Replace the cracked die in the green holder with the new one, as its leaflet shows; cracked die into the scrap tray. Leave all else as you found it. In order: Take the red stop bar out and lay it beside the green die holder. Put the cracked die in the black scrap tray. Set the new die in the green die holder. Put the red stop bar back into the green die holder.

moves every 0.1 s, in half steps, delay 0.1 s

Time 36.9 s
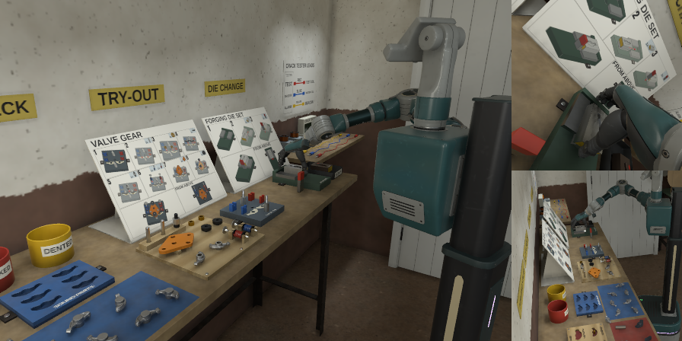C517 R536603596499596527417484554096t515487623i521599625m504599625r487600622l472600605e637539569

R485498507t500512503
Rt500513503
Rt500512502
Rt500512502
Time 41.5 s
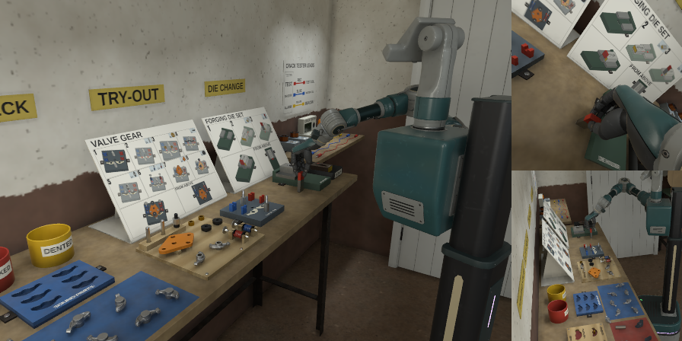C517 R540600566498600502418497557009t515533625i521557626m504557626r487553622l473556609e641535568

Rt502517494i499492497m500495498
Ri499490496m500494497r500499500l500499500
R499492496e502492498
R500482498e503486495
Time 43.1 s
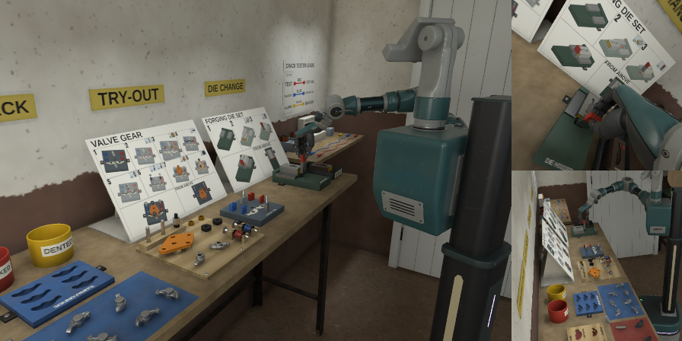C517 R546590591498600502416497555007t515536624i520558625m503558625r487552622l473554609e649535566

R500500498
hold
hold
hold
R498502498502498502500
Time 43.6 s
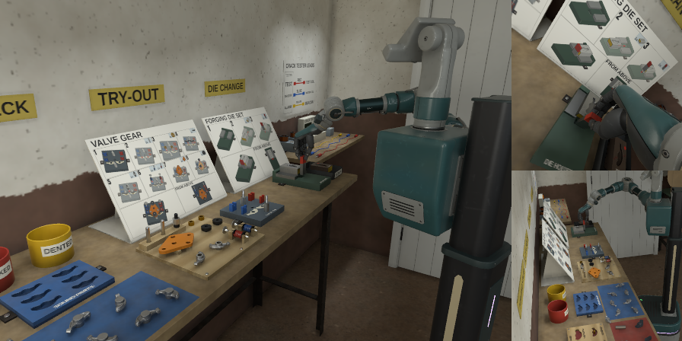C517 R545591592498600502416497555007t515536624i520558625m503558625r487552622l473554609e649536566

R495506497505496503500
R497510496
R499510496
R500510498500500502500t501515495m501494498
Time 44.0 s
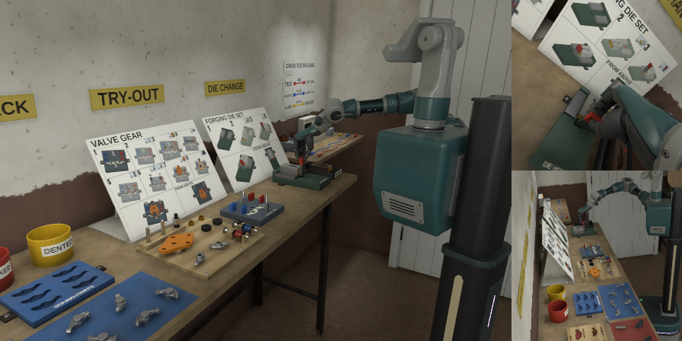C517 R545593592496600504415495553007t515536624i520558625m503558625r487552622l473554609e649536566

R499512496
R500512498
R500510498
R500508498
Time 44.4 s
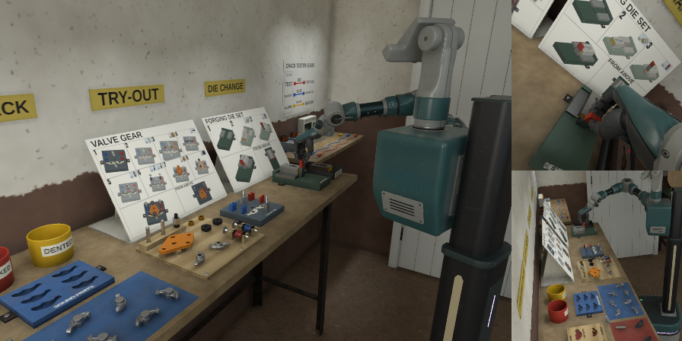C517 R545595592495600504415494553007t515536624i520558625m504558626r487552622l473554609e649538567

R499510496
R499510496
R499508496
R499504496
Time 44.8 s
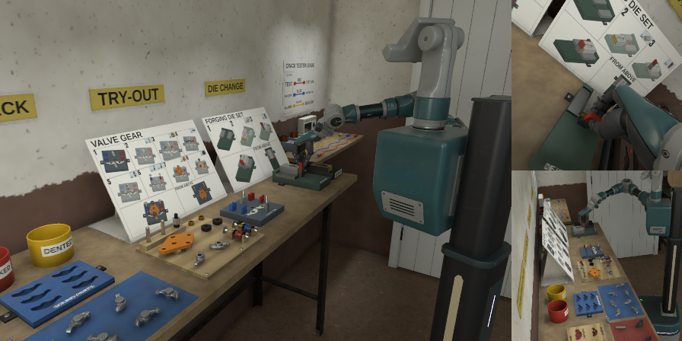C517 R545598592496600504416494553007t515536624i520558625m504558626r487552622l473554609e649539567

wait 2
Rt500509497i500494498m500497498
Rt500502500i500499500m500499500
Rt500499500i500501500m500501500r500501500l500501500
R500496498t500499500i500501500m500501500r500502500l500502500
R500490498t500498500i500502500m500502500r500503500l500503500
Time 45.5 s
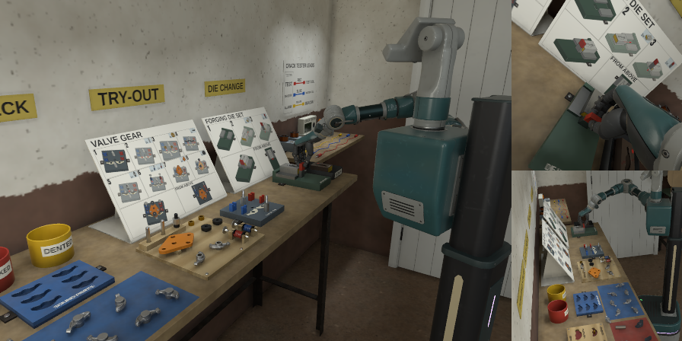C517 R545598592495600504416494553009t515534624i521559626m504559626r487552622l473554609e649539567

R502478498t500498500i500503500m500503500r500503500l500503500
R501458496t500493500i500507500m500508500r500508500l500507500
R505442493t501488500i500512500m500512500r500513500l500516500
R518434486t501487500i500513500m500513500r500518500l499518500
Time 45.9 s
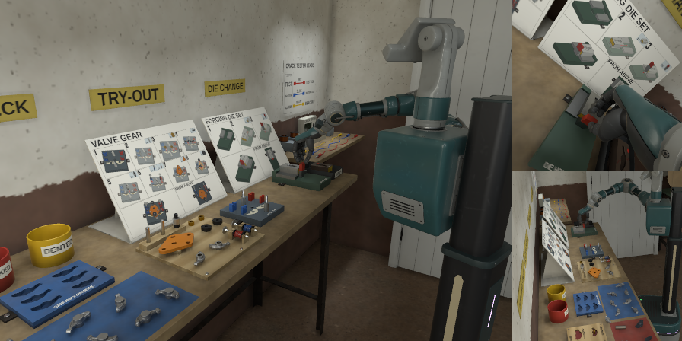C517 R545593592495600504416494553021t514529624i521565626m504565626r487559622l473561609e650538567

R532436477r500513500l500514500e536478485
R541444471r500509500l500507500
R543452469l500503500
R534468475
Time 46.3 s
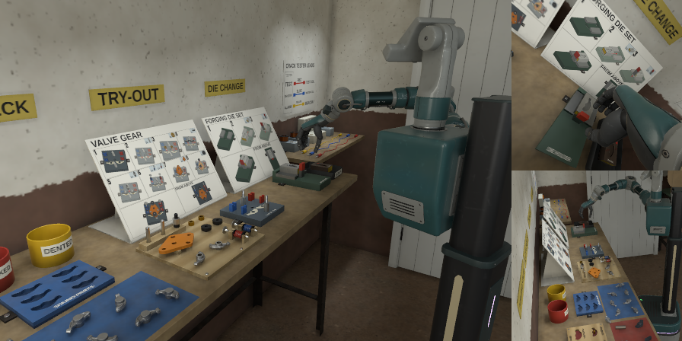C517 R551581587495600505416493553042t515518624i521576626m504576626r487575622l473578609e656534564

R521478483
R508492490
hold
hold
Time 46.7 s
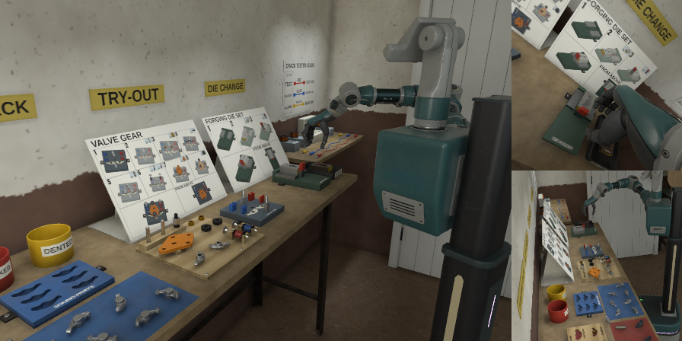C517 R555577585495600505416494553043t515518624i521576626m504576626r487576622l473578609e661533562

hold
hold
hold
hold
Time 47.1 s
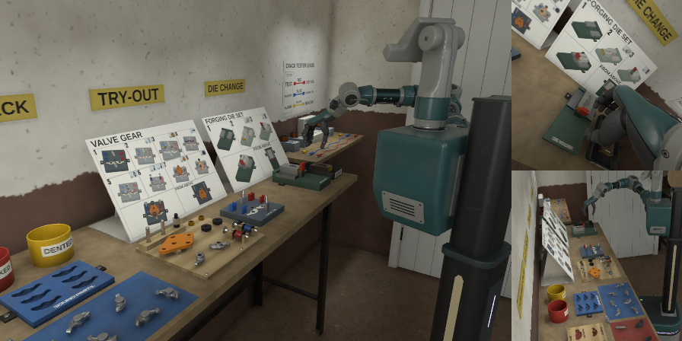C517 R555577585495600504416494553043t515518624i521576626m504576626r487576622l473578609e661533562

hold
hold
hold
hold
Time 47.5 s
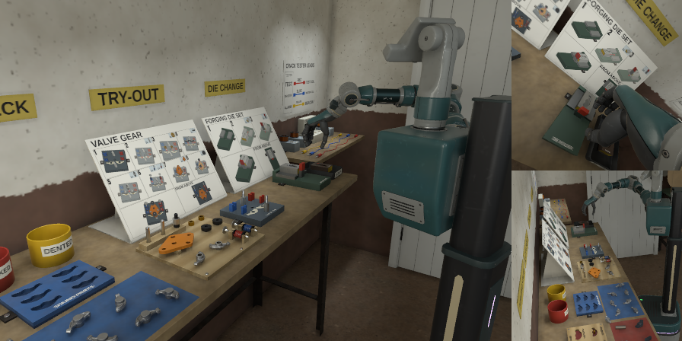C517 R555577585495600504416494553043t515518624i521576626m504576626r487576622l473578609e661533562

done
